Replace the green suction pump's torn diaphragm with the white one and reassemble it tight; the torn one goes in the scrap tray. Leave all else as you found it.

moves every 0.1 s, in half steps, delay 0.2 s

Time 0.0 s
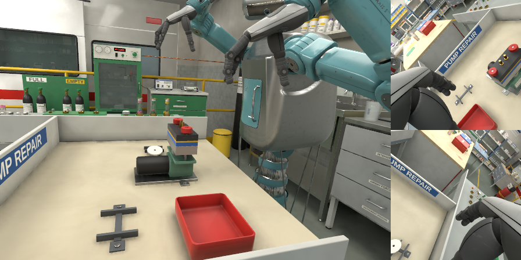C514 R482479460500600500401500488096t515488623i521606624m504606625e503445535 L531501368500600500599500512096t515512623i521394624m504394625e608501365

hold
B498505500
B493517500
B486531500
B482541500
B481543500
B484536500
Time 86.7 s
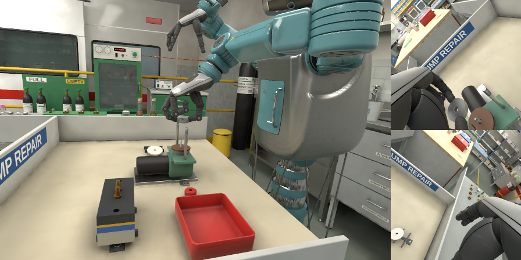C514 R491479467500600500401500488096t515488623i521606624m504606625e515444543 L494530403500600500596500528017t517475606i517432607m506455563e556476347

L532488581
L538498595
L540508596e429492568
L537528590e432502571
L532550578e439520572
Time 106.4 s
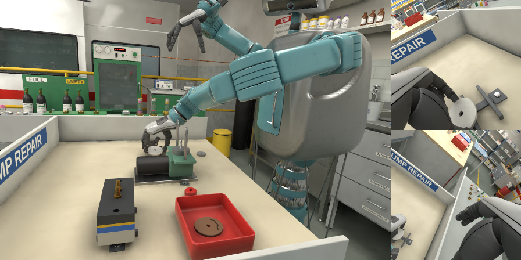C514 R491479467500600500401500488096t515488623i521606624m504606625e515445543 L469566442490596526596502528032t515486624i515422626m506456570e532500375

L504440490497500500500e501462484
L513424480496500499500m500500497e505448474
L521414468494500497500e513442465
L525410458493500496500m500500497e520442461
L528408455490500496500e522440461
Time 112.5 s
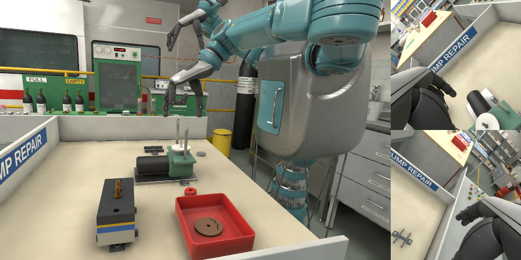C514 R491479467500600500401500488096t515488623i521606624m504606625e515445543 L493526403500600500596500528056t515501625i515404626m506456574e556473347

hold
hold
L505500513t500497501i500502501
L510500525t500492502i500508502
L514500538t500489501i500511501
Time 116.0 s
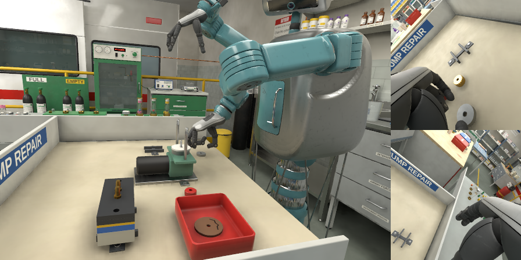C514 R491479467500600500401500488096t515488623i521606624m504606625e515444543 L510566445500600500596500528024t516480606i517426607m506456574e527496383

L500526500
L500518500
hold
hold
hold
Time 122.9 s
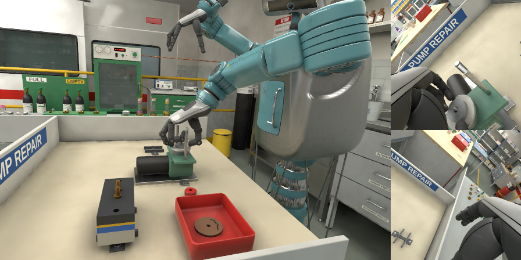C514 R491479467500600500401500488096t515488623i521606624m504606625e515445543 L493550402500600500596500528024t516480606i517426608m506456574e554483348

L500422500e508458497
L500420500
L500432500
L500450500
L500470500
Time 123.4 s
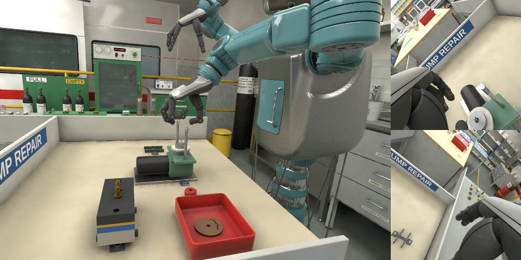C514 R491479467500600500401500488096t515488623i521606624m504606625e515444543 L493533402500600500596500528024t516480606i517426608m506456574e556475347

hold
L500498500
hold
hold
Lt500501501i500499502m500500501
Lt501505508i500493510m499499512
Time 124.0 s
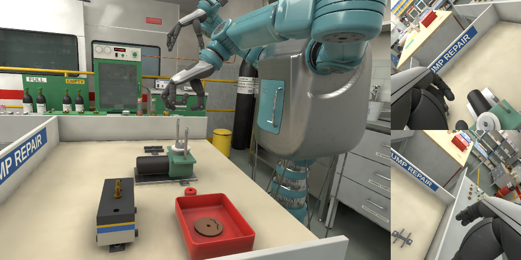C514 R491479467500600500401500488096t515488623i521606624m504606625e515444543 L494526402500600500596500528024t516480606i517426608m506456574e557472347

Lt502515516i502481516m499491532
Lt500525516i504474513m499462547
Lt499525509i506478506m501441538
Li504491501m501454518
Lt498508498i504496499m501471502
Lm501488499
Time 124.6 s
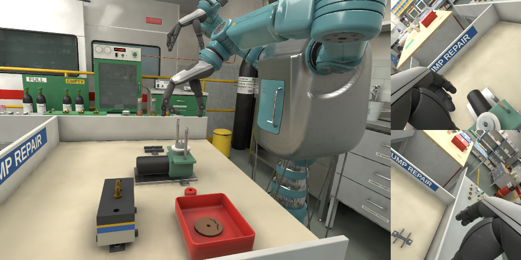C514 R491479467500600500401500488096t515488623i521606624m504606625e515444543 L494526402500600500596500528078t517504625i520398625m505424623e557472347

hold
Li500499500m500497500
hold
L500500503t500491502i500509502m500504500
L499500516t500485502i500515502m500510500
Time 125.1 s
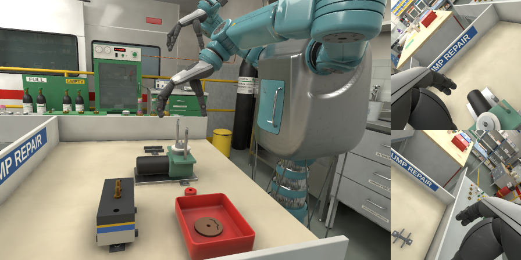C514 R491479467500600500401500488096t515488623i521606624m504606625e515444543 L494526402500600500596500528096t515512623i524394624m506394625e557472347

L498500528t500484501i500515501m500512500
L498500541t500488500i500511500m500512500
L499500548t500490500i500510500m500512500
L498500552t500488500i500511500m500512500
L497502554t500487500i500511500m500512500e458488537
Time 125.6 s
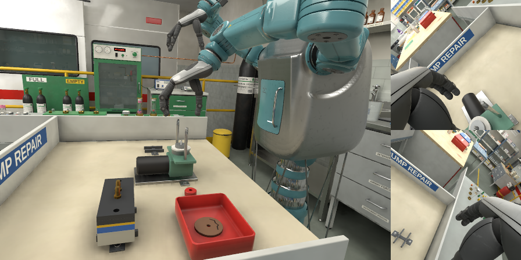C514 R491479467500600500401500488096t515488623i521606624m504606625e515444543 L493526409500600500596500528069t515494625i524412626m506408625e552472350

L498502555t500490500i500511500m500512500
L500506554t500497500i500505500m500511500
L498512552t500498500i500504500m500505500
L496522548t500501500m500501500
L499532543t500496499i500504499m500501499
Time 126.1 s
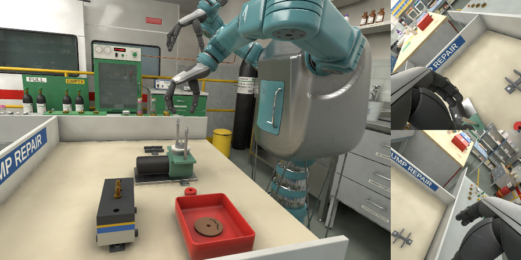C514 R491479467500600500401500488096t515488623i521606624m504606625e515444543 L492527423500600500596500528040t515481625i524426626m506426625e541470360

L499538537t500497500i500501500m500502500
L499544531t500496499i500502499
L498546528t500500501i500499500e480520528
L500548527t500501500
L500548527t500501500
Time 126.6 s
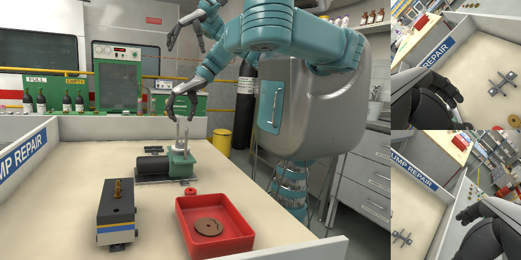C514 R491479467500600500401500488096t515488623i521606624m504606625e515444543 L492536434500600500596500528034t515477624i524429625m506428625e533475369

L498548526
L498548526
L500548524
L500546524
L498544523e490522526
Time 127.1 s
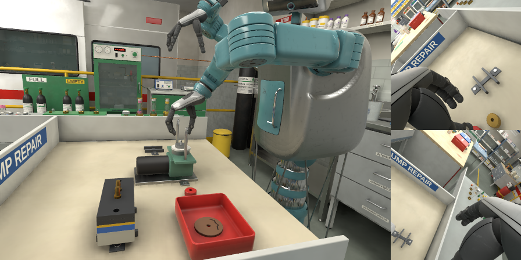C514 R491479467500600500401500488096t515488623i521606624m504606625e515444543 L491549441500600500596500528035t515478624i524428625m506428625e528483377

L499542518
L500532511
L500522506
L500510503
L500504500
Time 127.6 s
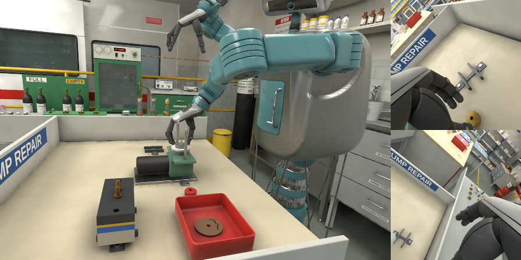C514 R491479467500600500401500488096t515488623i521606624m504606625e515444543 L491560445500600500596500528035t515478624i524428625m506428625e526489383

hold
hold
L500514500
L500526500
L501530501
L501526501
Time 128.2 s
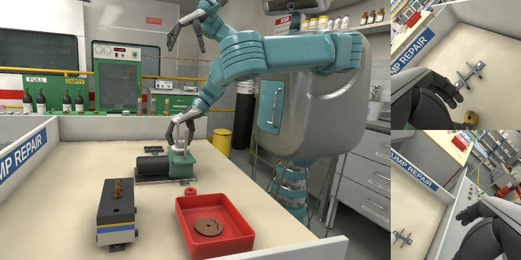C514 R491479467500600500401500488096t515488623i521606624m504606625e515444543 L491562445500600500596500528035t515478624i524428625m506428625e526491383

L500518500
hold
hold
hold
Lt500495500i500504500m500505500
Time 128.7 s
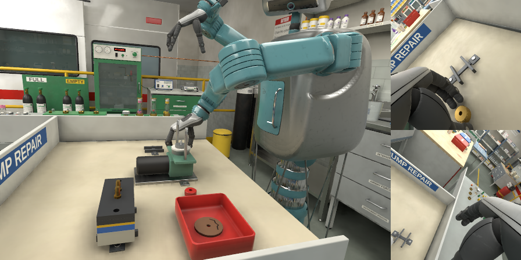C514 R491479467500600500401500488096t515488623i521606624m504606625e515444543 L491567446500600500596500528035t515478624i524428625m506428625e526494384

hold
Li500505500m500505500
Lt500496500i500505500m500505500
Lt500496500i500505500m500505500
Lt500496500i500505500m500505500
Lt500496500i500505500m500506500
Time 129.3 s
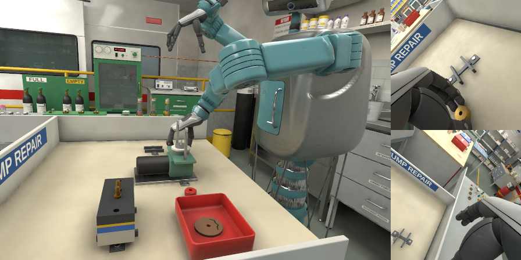C514 R491479467500600500401500488096t515488623i521606624m504606625e515444543 L491567446500600500596500528023t515473624i524435625m506435626e526494384

Lt500501500i500505500m500500499
Lt500496499i500501500m500502499
Lt501491498i499502499m500503498
Lt501488497i499502498m500505498
Lt501491498m500504499
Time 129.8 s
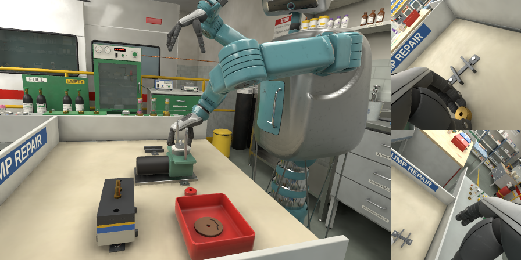C514 R491479467500600500401500488096t515488623i521606624m504606625e515444543 L491567446500600500596500528019t515472625i524438626m506438625e526494384

Lt500491498i500504499m500505499
Lm500505498
L500490500i499505499
L501474499t501491498e497478497
L500452492500496500500t501490497
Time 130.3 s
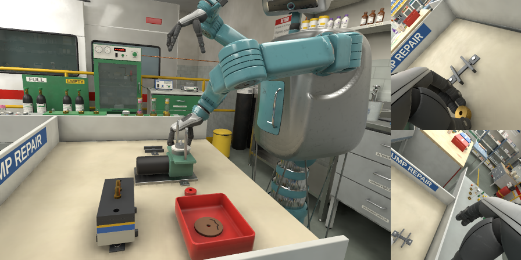C514 R491479467500600500401500488096t515488623i521606624m504606625e515444543 L491567446500600500596500528017t515470624i524438625m507438626e526494384

L500432479500490500500
L501416466500484500500m499505498
L501408457500480500500e511446467
L501404455500478500500t501488497i499506498m500506498e514442467
L502404453500478500500e517444470
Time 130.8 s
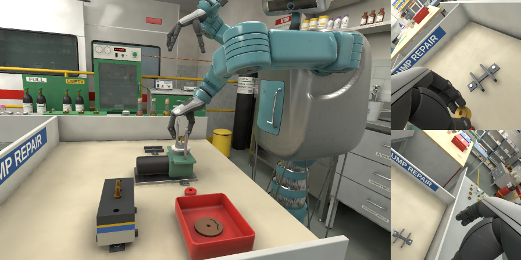C514 R491479467500600500401500488096t515488623i521606624m504606625e515445543 L491550440500600500593500536017t516470624i524438625m506438625e527486380

L502412448499476499500
L503424438499472499500
L503446429500466500500
L502472426500464500500e527480465
L501490425499464499500e527476468
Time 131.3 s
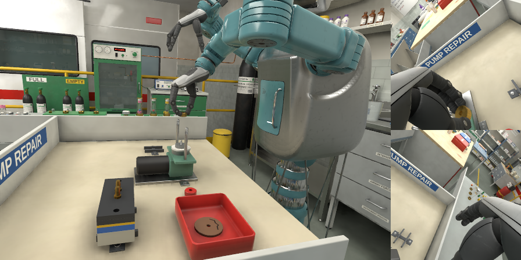C514 R491479467500600500401500488096t515488623i521606624m504606625e515445543 L492528426500600500582500557017t516470624i524438625m507438625e532473370

L502496423499464499500e528476469
L501508431500468500500
L500526443499474501500
L501544463497482500500
L501556484
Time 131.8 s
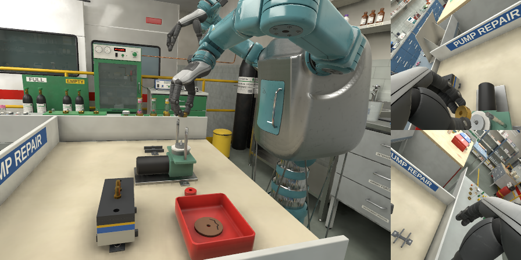C514 R491479467500600500401500488096t515488623i521606624m504606625e515444543 L493527406500600501560500580017t516470624i524438625m507438625e540469361

L500556497500498500500
L500546500
L500530500
L500514500
hold
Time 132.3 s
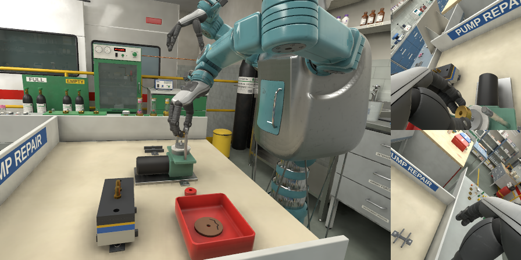C514 R491479467500600500401500488096t515488623i521606624m504606625e515444543 L493540403500600500556500583017t516470624i524438625m507438625e540476360

hold
L500502500
L500504500
L500508500
L500510500
L500510500
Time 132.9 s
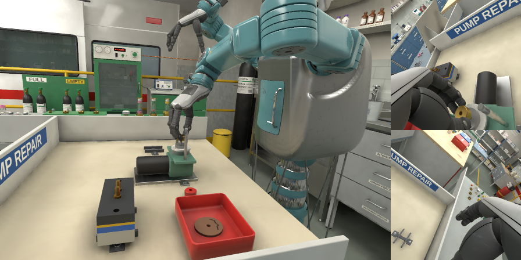C514 R491479467500600500401500488096t515488623i521606624m504606625e515444543 L493541403500600500556500583017t516470624i524438625m507438625e540477360

L500510500500508500500
L500508500500542500500e524492473
L500504500500576500500e549488453
L500502500500594500500
L500502500500600500500
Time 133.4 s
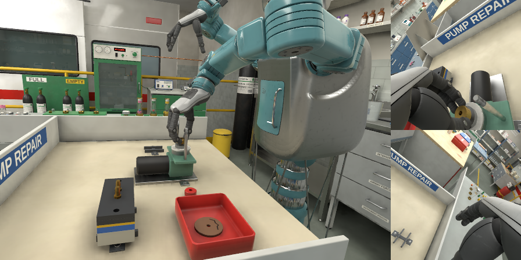C514 R491479467500600500401500488096t515488623i521606624m504606625e515445543 L493543403500600500571500570017t516470624i524439625m507438625e541478358

L500502500500602500500e577496446
L501502501501600499500
L501502501501592499500
L503504500501584499500e533484484
L501502501501562501500
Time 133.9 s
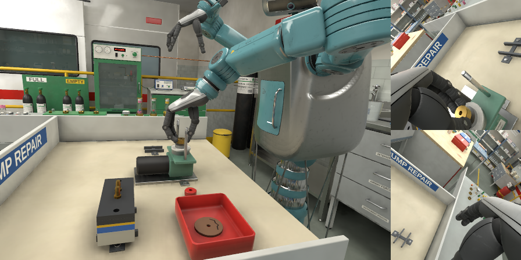C514 R491479467500600500401500488096t515488623i521606624m504606625e515445543 L493543403500600500599500488017t516470624i524438625m507438625e560476345

L500502500501530501500
hold
hold
hold
Lt500494498i500503499m500503499
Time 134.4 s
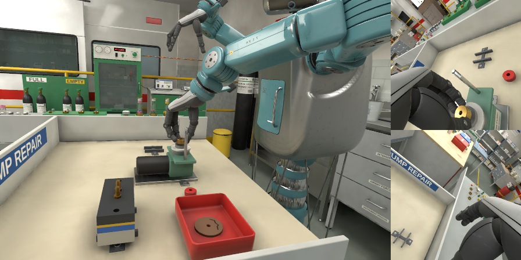C514 R491479467500600500401500488096t515488623i521606624m504606625e515444543 L493543403499600500588501453019t516472624i524438625m507438626e565474343

Lt501500500i500501500m500501500
Lt500501500i500499500m500499500
Lt500501500i500498500m500498500
Lt500502500i500497500m500497500
Lt500503500i500497500m500497500
Lt499506500i500493500m500491500
Lm500493500
Lt499503500
Lm500499500
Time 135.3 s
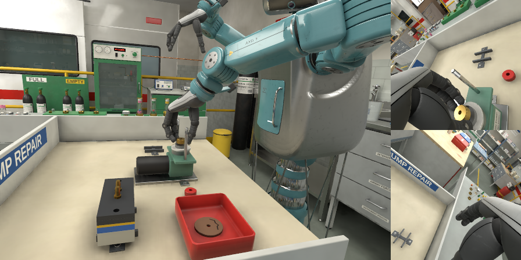C514 R491479467500600500401500488096t515488623i521606624m504606625e515444543 L493544403500600500588500453029t516476624i524432625m507431626e564474343

L501500501500482500500
L501500501499448499500e490528502
L500500500500422500500
L499500499500406500500
L493496505500408503500
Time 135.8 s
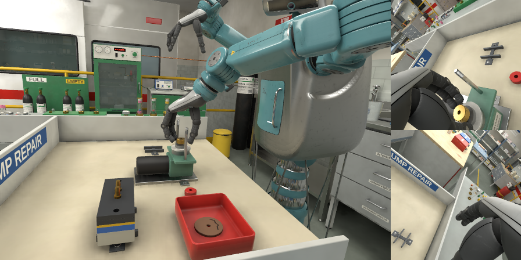C514 R491479467500600500401500488096t515488623i521606624m504606625e515444543 L494544403501600500597499476034t515478624i524429625m507428626e564476343

L481500521500442503500
L471504525500478500500
L487504499
L504502469
L507500457
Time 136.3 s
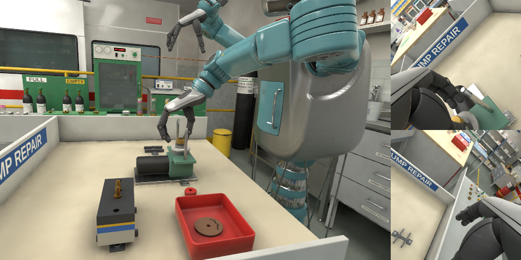C514 R491479467500600500401500488096t515488623i521606624m504606625e515445543 L489544406500600500596500528034t515478624i524429625m507428626e550480350

L494502459
L476502470t496496499
L467500486t497493499e493492505
L466500507t499492499
L473498524t502492499
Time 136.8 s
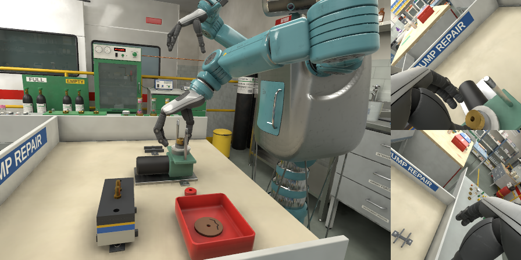C514 R491479467500600500401500488096t515488623i521606624m504606625e515445543 L488544397500600500596500528039t513483625i524429625m507428626e556480347

L487500535t505494500
L505500539t507497500
L521502530t507502501
L532504516t506506501
L535504494t503509502
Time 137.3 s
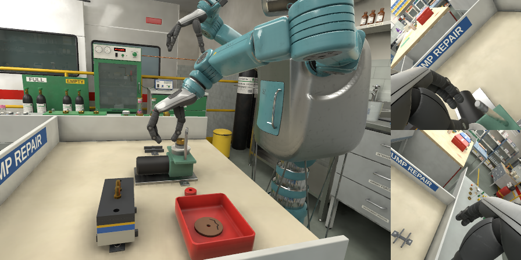C514 R491479467500600500401500488096t515488623i521606624m504606625e515445543 L484544404500600500596500528025t514469623i524429625m507428626e550479351

L530504476t499511502
L515504465t496510502
L498504460t492508501
L480504468t490502500
L468502482t491496499e496492504
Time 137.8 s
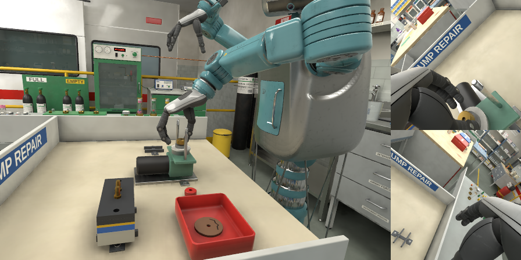C514 R491479468500600500401500488096t515488623i521606624m504606625e515445543 L490544401500600500596500528039t523483625i524429625m507428626e554480348

L466500504t494492499
L473498524t498490499
L486500536t502490499
L502500540t507492500
L520502535t511497501
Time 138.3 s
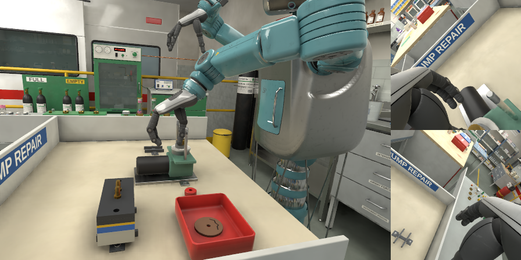C514 R491479467500600500401500488096t515488623i521606624m504606625e515444543 L484544399500600500596500528036t505480623i524429625m507428626e552479349

L535502518t511504502
L538504497t508509502
L533504479t504514503
L518506465t498515503
L502506459t493515502
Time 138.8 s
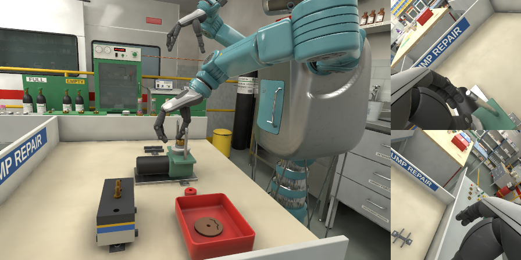C514 R491479468500600500401500488096t515488623i521606624m504606625e515444543 L489544404499600500596501528024t523467622i524429625m507428626e551480350

L484508464t488511501
L469504477t486501500e494494503
L465502503t489493500e479494514
L468500523t494488499e471496520
L485498535t501486499e470498521
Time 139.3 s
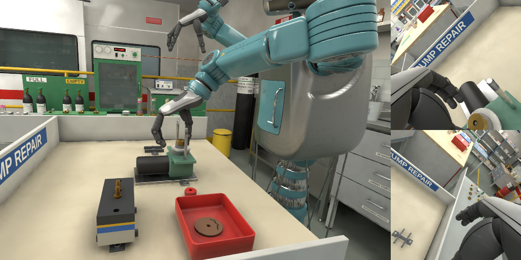C514 R491479467500600500401500487096t515488623i521606624m504606625e515444543 L487545397500600500596500528048t514491625i524429625m507428626e555480347

L502500540t508485500e477500517
L519498536t514489501
L531498526t516496502
L534498510t519505503
L534500490t515515504
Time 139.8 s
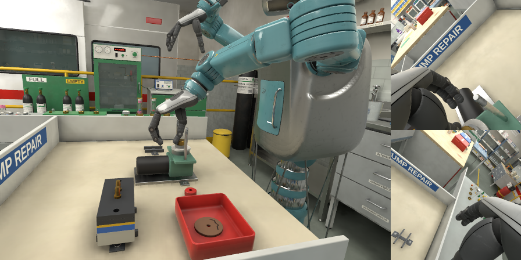C514 R491479467500600500401500488096t515488623i521606624m504606625e515444543 L486545403500600499596501527020t503464620i524429625m507428626e550479351

L523504472t510521505
L508508467t505526505
L492510473t498529506
L479512484t496531505
L479514502t493529504
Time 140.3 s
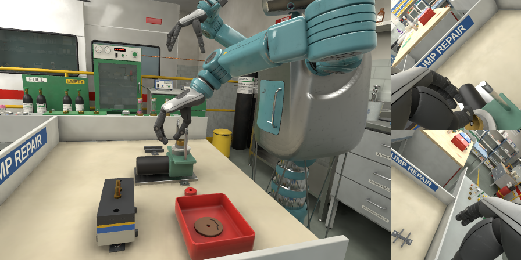C514 R491479468500600500401500488096t515488623i521606624m504606625e515444543 L488543399499600500596501528019t530463620i524429625m507428626e555480347

L482516519t491525502e471498520
L497516533t490521501
L513518536t489517500
L530516530t491516500
L542514517t495517500
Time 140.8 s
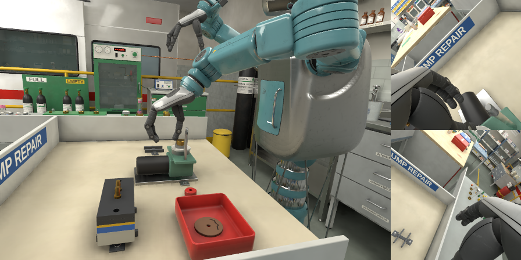C514 R491479467500600500401500488096t515488623i521606624m504606625e515445543 L483543402499600500596501528036t517480624i524429625m507428626e551478350

L545514498t498522501
L542514481t499527502
L530514468t497532503
L517518461t493536502
L500518467t488539502
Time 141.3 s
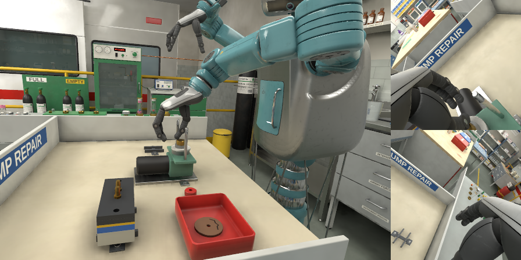C514 R491479468500600500401500488096t515488623i521606624m504606625e515445543 L488542403498600500596502528021t520465622i524429625m507428626e552479349

L488520478t485540501
L484522499t482537499e482500514
L489524517t480533497e474502520
L503522532t486528497e473504521
L516518539t497520498e478506515
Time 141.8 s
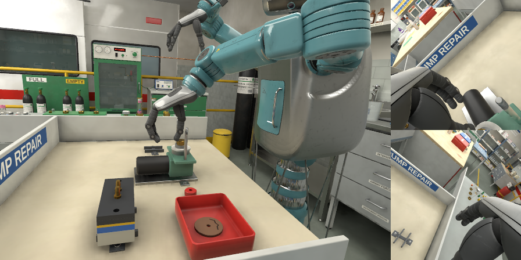C514 R491479467500600500401500488096t515488623i521606624m504606625e515444543 L483542399499600500596501529043t506487624i524429625m507428626e552478349

L524508533t508505500
L532502516t511489503
L544500497t511477503
L546500485500490500500t508476502
L528502487500452500500t505482500
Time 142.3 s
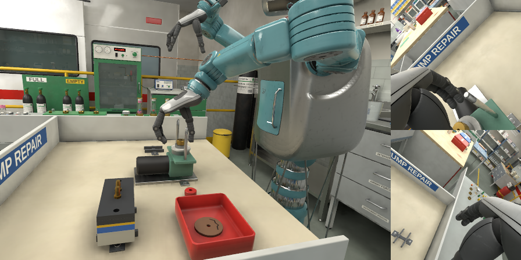C514 R491479467500600500401500488096t515488623i521606624m504606625e515445543 L488545405500600500596500528056t508500624i524429625m507428626e550479351

L508502497501412499500e438498549
L499502501501394499500e421496571
L499498501497400500500
L501500501497440500500
L500500500499478499500
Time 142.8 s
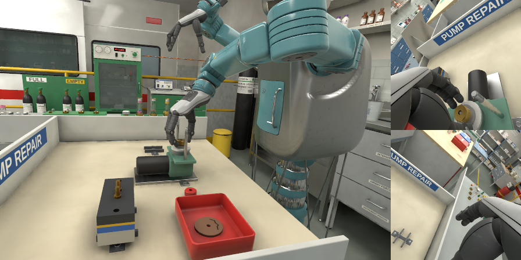C514 R491479468500600500401500488096t515488623i521606624m504606625e515444543 L493545403500600501562499579034t515478624i524429625m507428626e543480357

hold
hold
L499500501500546500500
L499502501500590500500e554482441
L501500499500608500500
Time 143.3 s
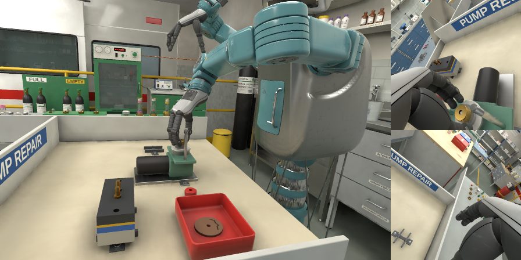C514 R491479467500600500401500488096t515488623i521606624m504606625e515444543 L493545403500600500550500587034t515478624i524429625m507428626e538481362

L500500497500602500500
L486500482501566501500
L472500466501526501500e534492477
L465500470
L463498485
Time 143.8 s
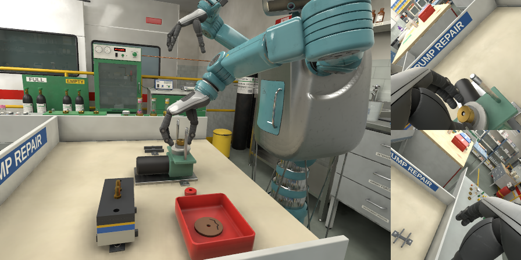C514 R491479467500600500401500488096t515488623i521606624m504606625e515444543 L491545399500600500596500528037t514480625i524429625m507428626e555478347

L466500507t502496500
L473500524t503495500
L486500536t506495500
L503500541t507498500
L521500533t507502500
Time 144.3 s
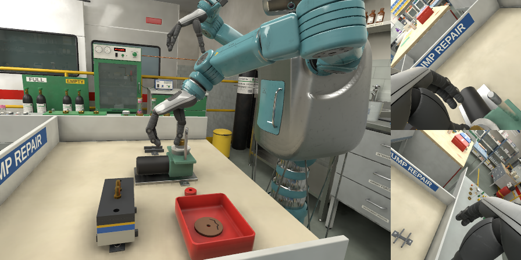C514 R491479467500600500401500488096t515488623i521606624m504606625e515444543 L483545399500600500596500527032t511476624i524429625m507428626e552478349

L533502517t505505500
L535504497t502507501
L529502478t499507501
L515502465t495507501
L498502460t492505501e526492480
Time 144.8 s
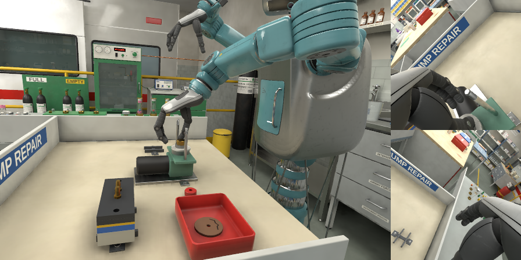C514 R491479468500600500401500488096t515488623i521606624m504606625e515444543 L489544404499600500596500527030t523474624i524429625m507428626e551479350

L482502467
L468502476t489495500
L464500497t489488499
L467498518t494484498
L482498535t501485498
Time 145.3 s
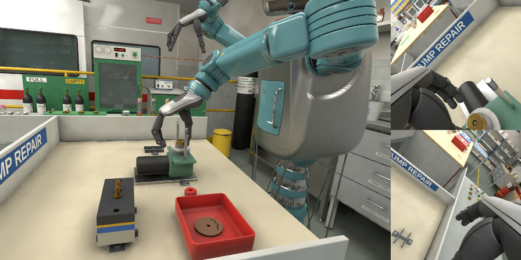C514 R491479467500600500401500488096t515488623i521606624m504606625e515445543 L487545397500600500596500528044t513488625i524429625m507428626e555478347

L500500541t506489499
L518500533t510495500
L532502518t510502502
L545502501t508507502
L552502491501492499500t504513503
